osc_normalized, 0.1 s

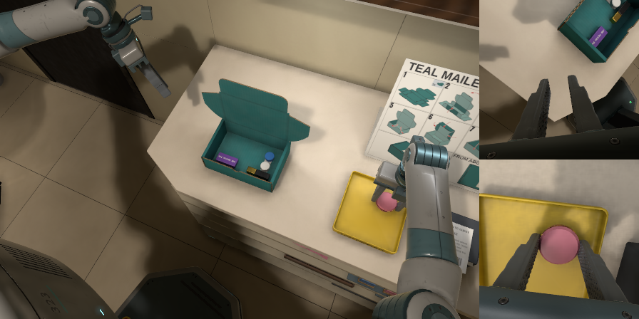R 727 -365 23, 0 0 -100, 19 -98 0, 55. L 579 279 218, 7 -34 -94, -46 -85 27, 26. Base. Camera 282 -291 934, 31 33 -89, 61 -79 -9

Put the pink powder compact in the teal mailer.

[-0.013, 0.030, 0.107, 0.000, 0.000, 0.000, 0.20, 0.000, 0.000, 0.000, 0.000, 0.000, 0.000, 0.59, 0.000, 0.000, 0.000]
